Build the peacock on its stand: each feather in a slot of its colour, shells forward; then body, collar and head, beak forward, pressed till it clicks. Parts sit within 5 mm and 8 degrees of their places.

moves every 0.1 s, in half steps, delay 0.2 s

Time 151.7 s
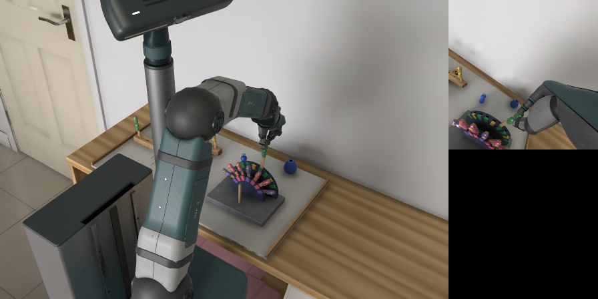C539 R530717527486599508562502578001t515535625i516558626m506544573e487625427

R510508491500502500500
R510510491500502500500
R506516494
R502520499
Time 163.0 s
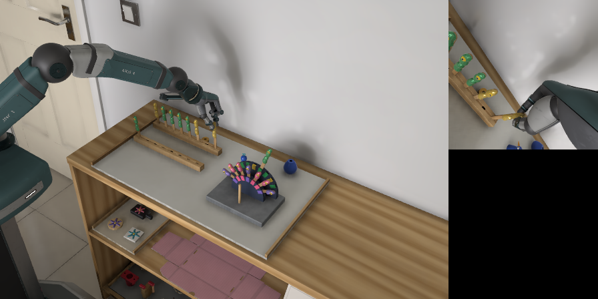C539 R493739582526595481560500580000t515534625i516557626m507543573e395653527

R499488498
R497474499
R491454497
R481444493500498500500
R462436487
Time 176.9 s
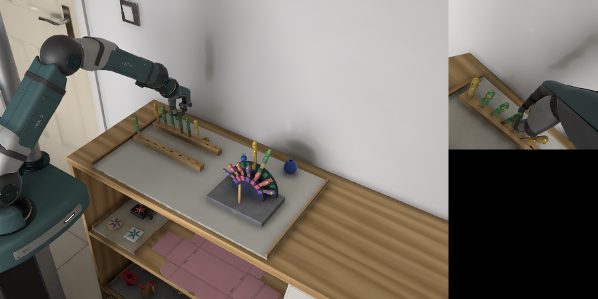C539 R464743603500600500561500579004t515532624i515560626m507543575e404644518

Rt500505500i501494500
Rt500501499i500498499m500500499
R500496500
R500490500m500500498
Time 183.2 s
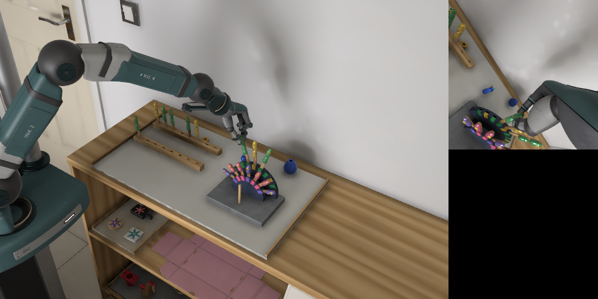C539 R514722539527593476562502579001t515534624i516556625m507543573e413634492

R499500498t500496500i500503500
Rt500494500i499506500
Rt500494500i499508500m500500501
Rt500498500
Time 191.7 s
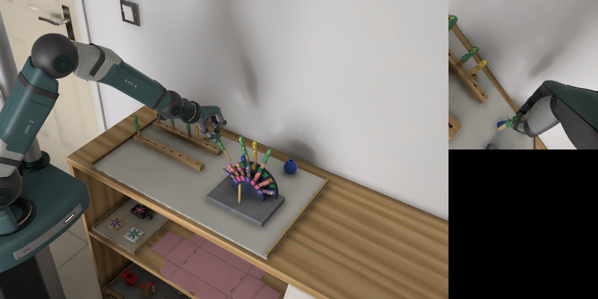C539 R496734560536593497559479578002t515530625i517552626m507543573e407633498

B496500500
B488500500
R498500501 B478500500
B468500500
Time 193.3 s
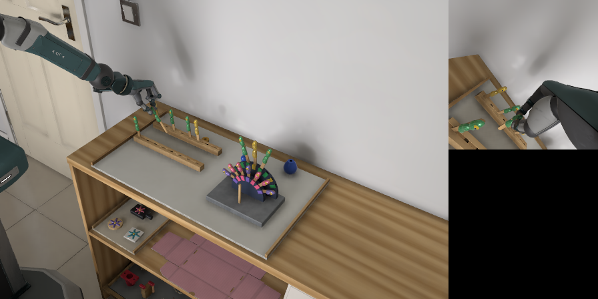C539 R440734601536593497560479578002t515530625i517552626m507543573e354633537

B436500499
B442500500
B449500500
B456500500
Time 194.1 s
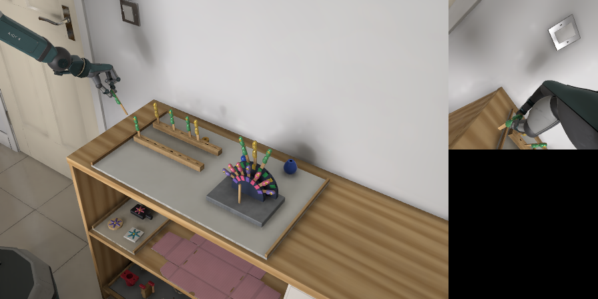C539 R403734627536593497560479577002t515530625i517552626m507543573e316633564

hold
hold
R518500484497500497500
R539502469496502493500
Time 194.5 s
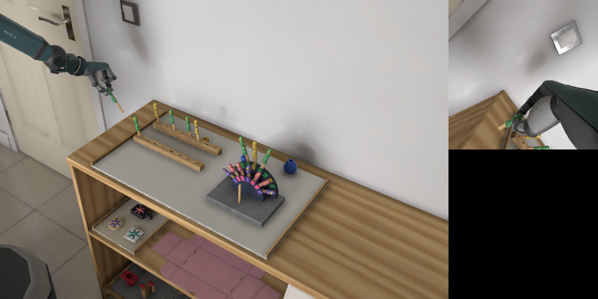C539 R401734629536593497560479577002t515530625i517552626m507543573e311633567

R560502452493502490500
R574504441491504486500
R580504433489504485500
R581504431487504485500
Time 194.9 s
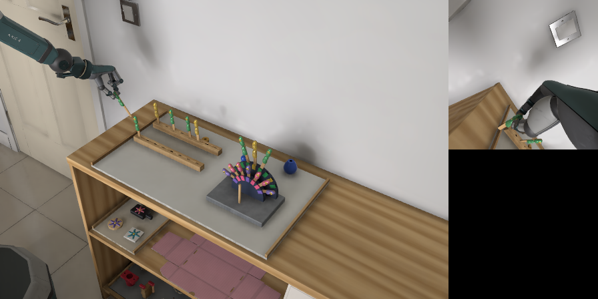C539 R410734622541591493560479578002t515530625i517552626m507543573e314635566

R582504433487502485500
R584504432487502485500
R583504430487502485500
R581504431487502485500
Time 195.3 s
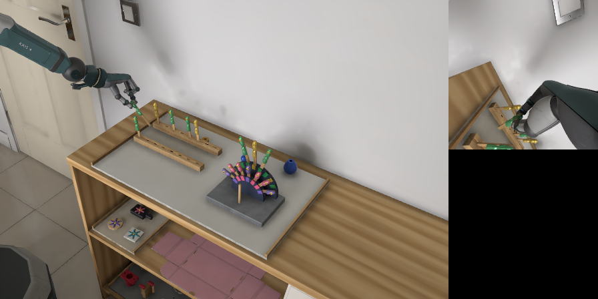C539 R426735608550585484559480578002t515530625i516552626m507543573e322639563

R582504433485502486500
R584504432485502486500
R584504432485502486500
R582504433483502486500
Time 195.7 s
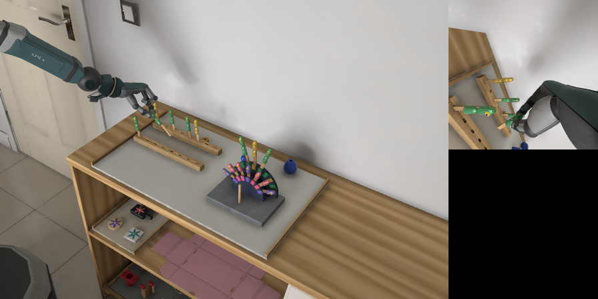C539 R444736594557578475559482579002t515530625i516552626m507543573e330645560

R582504433483502486500
R582504433483502486500
R582504433484502488500
R582504433482502489500
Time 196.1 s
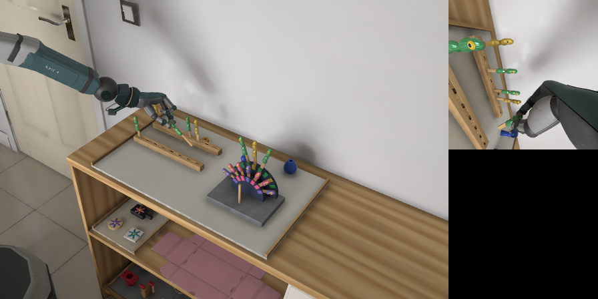C539 R461736580563569466558486580002t515530625i516552626m507543573e338654556

R582504435482500489500
R580506435482500489500
R571508444486500490500
R557510455489502491500
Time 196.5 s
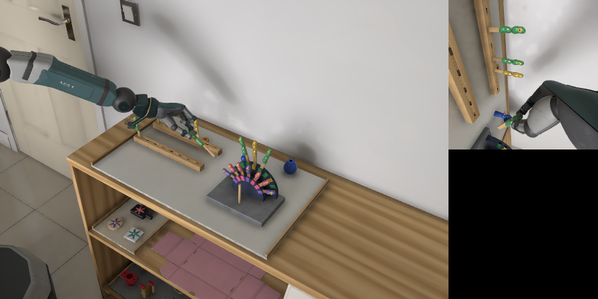C539 R478737566568560457558492581002t515530625i516552626m507543573e347667552

R537510472494500494500
R519510486497500497500
R507506496
R502502499499500498500
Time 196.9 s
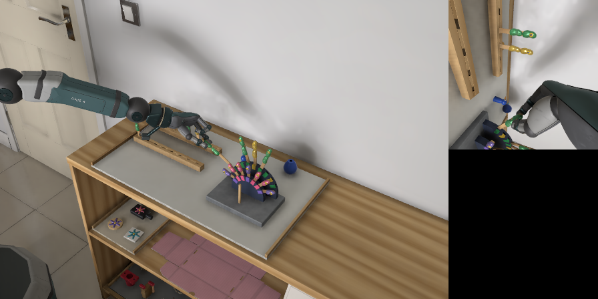C539 R488739558570553453559495581002t515530625i516552626m507543573e352682548

hold
hold
hold
hold
hold
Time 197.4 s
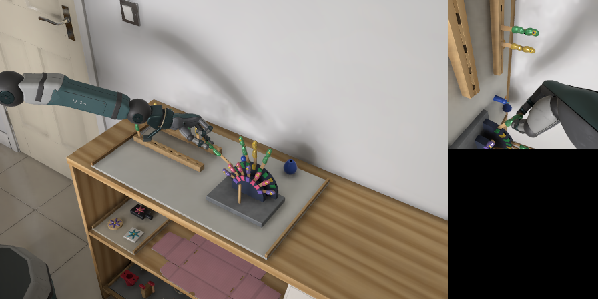C539 R489739558571552452559495581002t515530625i516552626m507543573e353684548

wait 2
R501498497
hold
R503498497
R504500499
R506502498
R506504498
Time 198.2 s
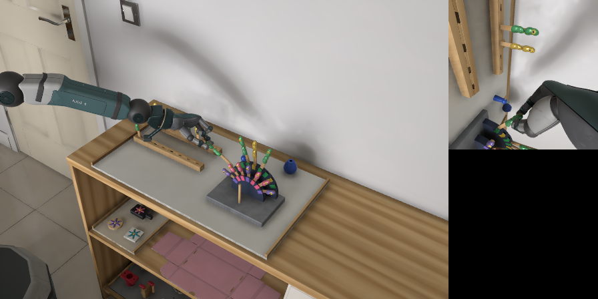C539 R489739557570552452559495581002t515530625i516552626m507543573e353685548

R506502498
R503502497
hold
hold
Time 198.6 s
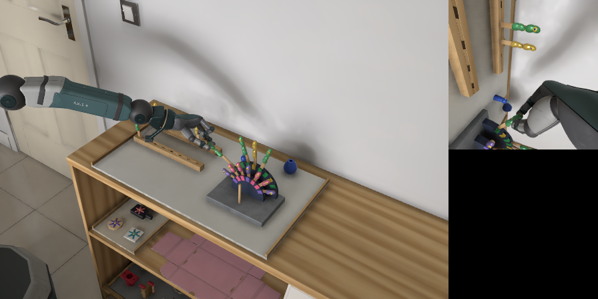C539 R491740557570553452559495581002t515530625i516553626m507543573e353688548

R500500500
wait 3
R502500499
R501500497
R501500497500500500500
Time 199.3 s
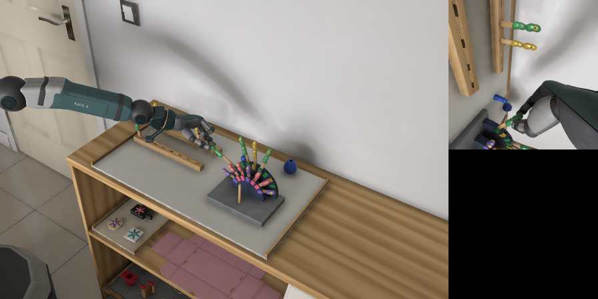C539 R491740557570552452559495581002t515531625i516553626m507543573e353688548

hold
hold
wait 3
R503504497
R506510492500502500500
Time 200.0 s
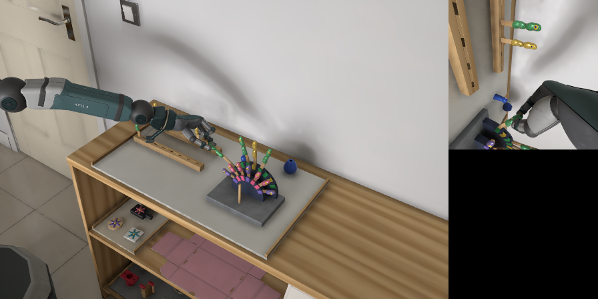C539 R491740557570552452559495581002t515531624i516553626m507543573e354689548

R509514489
R509514489
R508512491
R506510494
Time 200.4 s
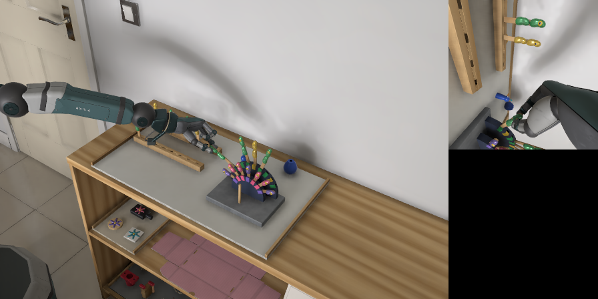C539 R492742555570553451560495580002t515531624i516553626m507543573e354693547

Rt500501500
R501500497t500499500i500501500
Rt500496500i500503500
Rt500494500i499506500
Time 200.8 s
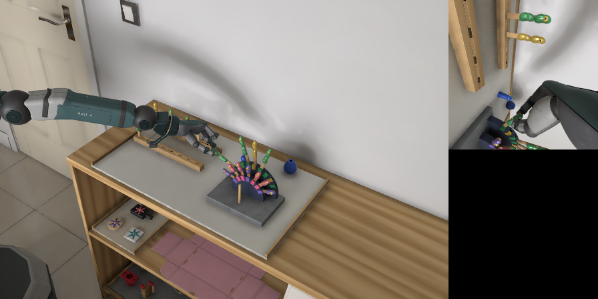C539 R494743554570552451560495580003t515530625i516553626m507543573e355699547

Rt500492500i498517499m500500501
Rt500497500i498522499
Rt500503500i499515498
Ri500502499m500500501
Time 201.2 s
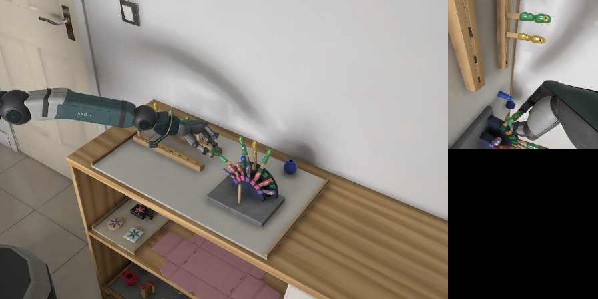C539 R494743554570552451560495580013t515524625i515560627m507543573e355699547

Ri500495500
hold
Ri500497500
hold
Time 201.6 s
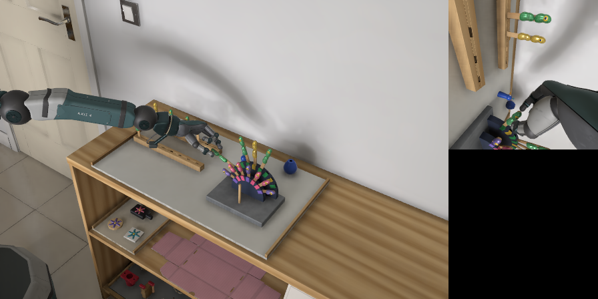C539 R494743554570552451560495580012t515528625i515567625m507543574e355699547

hold
R490494507
R479486515
R466474532503496503500
R457472549506496506500t500499500i500501500
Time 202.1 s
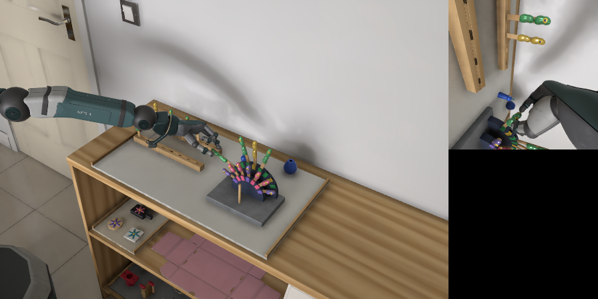C539 R492743555570552451560495580011t515528625i515566625m507543574e354696547

R455472571512496511500
R457474585515496516500t500498500i500502500
R459476590515496521500
R458476593515498521500t500498500i500502500
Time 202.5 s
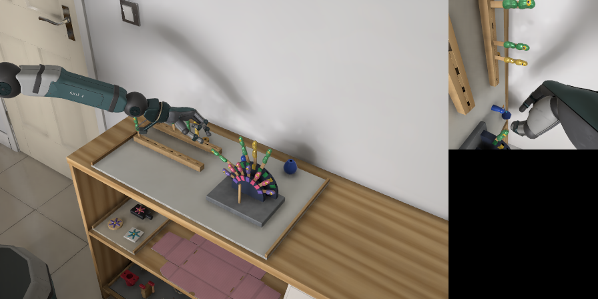C539 R484738566568559456558493581012t515527625i515566625m507543574e351679550

R458476595515498521500
R460478592514498519500
R464500587515500521500t500499500
R469522575512502519500
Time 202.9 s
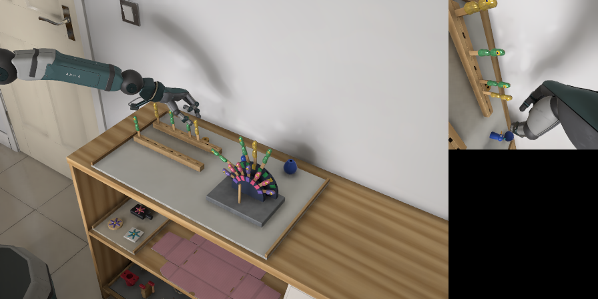C539 R475733586560572464557493582015t515525625i515568625m507543574e347672557

R483542547509502514500
R498546520504502507500
R503538503
R504526499
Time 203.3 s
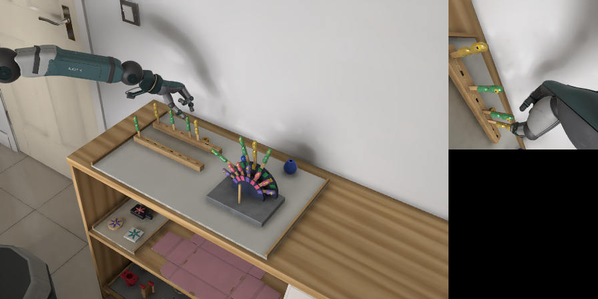C539 R470739598551580469559493581016t515525625i515568625m507543574e347674563

R502512499
hold
hold
hold
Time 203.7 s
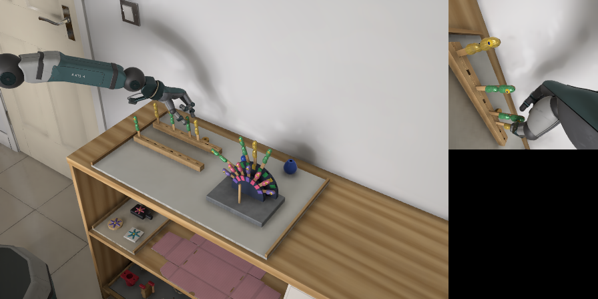C539 R471743598550581469559493580016t515525625i515568625m507543574e348679563

hold
R500500500
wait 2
Rt500506500i500495500
hold
Rt500506500i500495500
Rt500505500i500495500
Rt500505500i500495500
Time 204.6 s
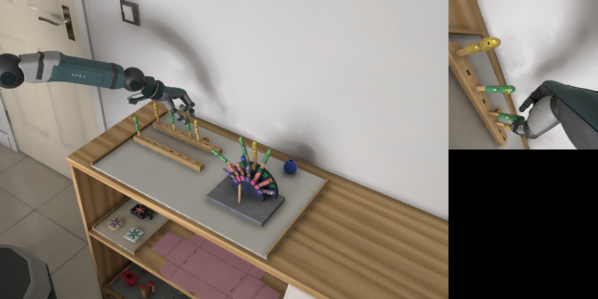C539 R471743598551581470559493580011t515528625i515565625m507543574e348679563

Rt500505500i500495500
Rt500505500i501495500
Rt500505500i501495500
Rt500502499i500498499
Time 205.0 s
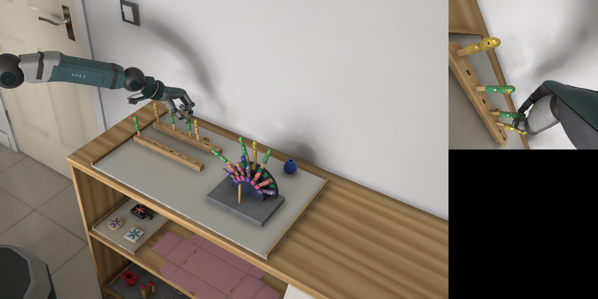C539 R471743598551581470559493580002t515534625i516560626m507543574e348679563

Rm499500499
R500496500i500499499
R500488500
R500482500m500500499
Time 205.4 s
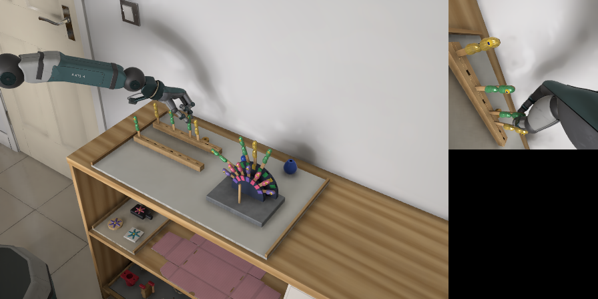C539 R471743598551581470559493580000t515536625i516558625m507543574e348679563

R499480498
R499484498
hold
hold
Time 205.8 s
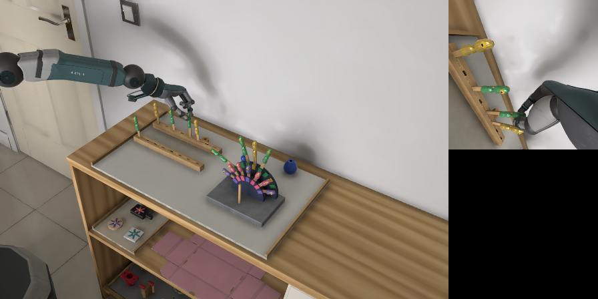C539 R471740598551581470559493580001t515536624i516559625m506544573e348678563

hold
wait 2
R500486500
R496470501
R485448498
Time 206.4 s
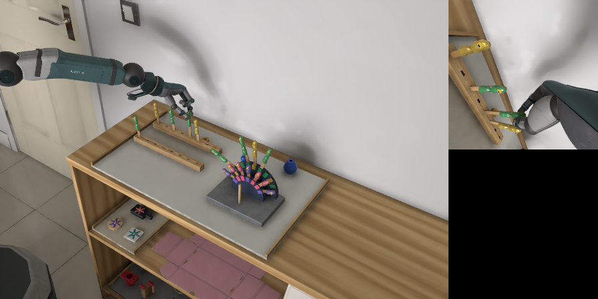C539 R471739598551581469559493580001t515536624i516559625m506544573e348677563

R470434497503502501500
R448424495505504503500
R430424497508504504500
R417428503508504506500
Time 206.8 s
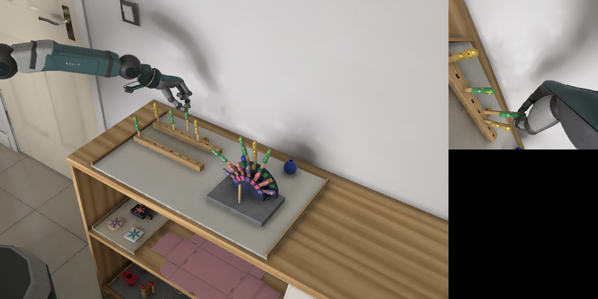C539 R468730598550581470559493580001t515536624i516559625m506544573e345669562

R411436511509504508500
R410454526512504511500
R407468539514502510500
R407484552514502512500
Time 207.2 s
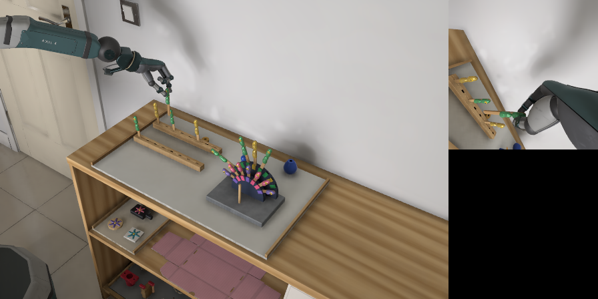C539 R452716599547584474562490578001t515536624i516559625m506544573e332648560

R409494558514502512500
R411500563514500512500
R411500565512500513500
R409498564512500513500
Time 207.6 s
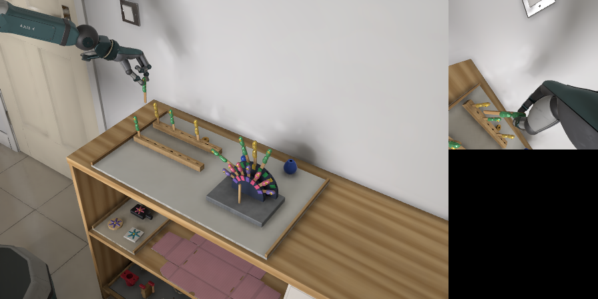C539 R433712609541590482564487576001t515536624i516559625m506544573e320637561

R409498564512500513500
R409500564512498513500
R411500565512498513500
R411498565510498513500
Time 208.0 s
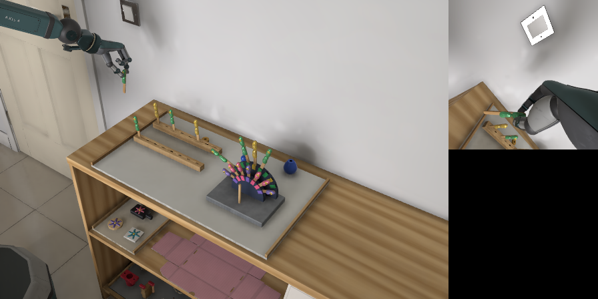C539 R415712622533594491565485575001t515536624i516559625m506544573e311631562

R413498563510498513500
R424500553508498512500
R444500541507500510500
R468500525
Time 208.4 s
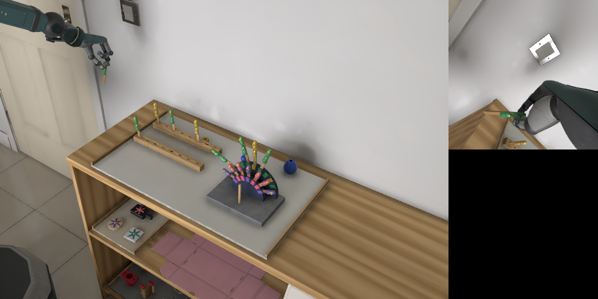C539 R397712635525597499565485575001t515536624i516559625m506544573e304628564

R487500510
hold
hold
hold
